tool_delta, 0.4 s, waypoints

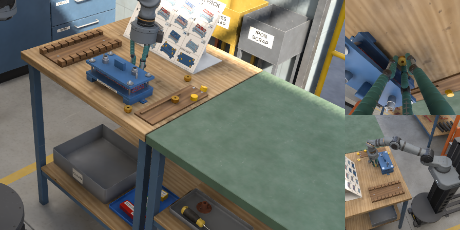R -42 924 1605, -8 99 -10, 61 13 78, 26. Base. Camera 1812, 6 57 82, 100 -10 0

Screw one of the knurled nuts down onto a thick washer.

R503498436499500468491
